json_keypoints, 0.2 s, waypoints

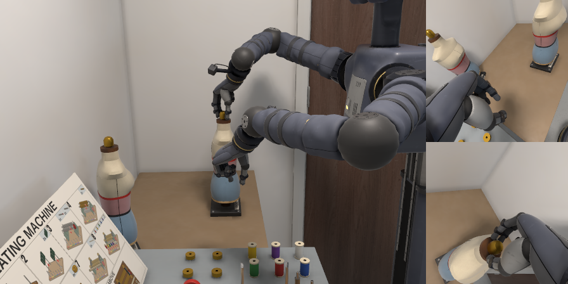R 492 -236 356, 0 0 -100, 53 -85 0, 29, tips 14 24 124, 24 68 125, 6 68 125, -10 41 58, -22 41 52. L 460 121 262, -15 -21 -97, -82 57 0, 10, tips 14 -29 124, 15 -65 126, 6 -44 74, -10 -40 66, -21 -39 60. Base. Camera 488 1151 680, 3 -96 -29, -100 -2 -3
{"right": {"points": [491.8, -236.4, 475.7, 478.6, -214.9, 355.9, 504.5, -256.8, 355.6], "thumb": [13.8, 24.2, 123.9], "index": [23.6, 68.4, 125.0], "middle": [5.6, 68.5, 124.7], "ring": [-9.7, 41.5, 57.5], "little": [-22.0, 41.2, 51.8]}, "left": {"points": [478.0, 145.8, 378.4, 447.4, 129.5, 262.4, 472.4, 112.1, 262.3], "thumb": [14.4, -29.1, 124.4], "index": [14.9, -65.5, 125.8], "middle": [6.5, -43.7, 73.8], "ring": [-9.9, -40.4, 66.0], "little": [-21.1, -39.3, 59.8]}, "base": [0.0, 0.0, 0.000]}

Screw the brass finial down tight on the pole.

{"right": {"points": [492.4, -237.0, 474.8, 470.3, -222.0, 354.9, 513.3, -251.5, 354.6], "thumb": [14.2, 23.3, 123.9], "index": [23.6, 69.4, 124.9], "middle": [6.1, 69.7, 124.7], "ring": [-9.7, 40.6, 63.6], "little": [-20.6, 38.6, 58.2]}, "left": {"points": [478.1, 145.4, 378.7, 447.2, 129.4, 262.8, 472.8, 111.5, 262.7], "thumb": [14.5, -29.4, 124.4], "index": [14.7, -65.2, 125.7], "middle": [6.3, -44.0, 73.7], "ring": [-9.9, -40.5, 65.8], "little": [-21.7, -39.1, 59.1]}}
